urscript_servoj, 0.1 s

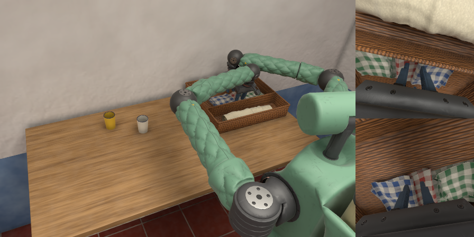R joints 89 47 -90 84 -89 91 44, 886 -341 58, -5 1 -100, -12 -99 -1, 28. L joints 92 -4 -94 76 79 -82 75, 788 -330 60, 24 -2 -97, 12 99 1, 29. Torso joints 536. Base. Camera -225 696 1019, 67 -40 -63, -49 -87 4
servoj([1.5568, 0.8191, -1.5635, 1.4742, -1.5492, 1.5957, 0.7755]) # right
rq_move(190) # right
servoj([1.6083, -0.0752, -1.6456, 1.3313, 1.3755, -1.4390, 1.3106]) # left
rq_move(188) # left
set_torso([0.536])
set_base([0.000, 0.000, 0.0000])

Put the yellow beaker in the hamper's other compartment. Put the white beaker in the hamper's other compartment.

servoj([1.5814, 0.8192, -1.5501, 1.4735, -1.5347, 1.6279, 0.7762]) # right
rq_move(183) # right
servoj([1.6291, -0.0748, -1.6209, 1.3301, 1.3916, -1.4665, 1.3022]) # left
rq_move(181) # left
set_base([0.000, 0.000, 0.0001])
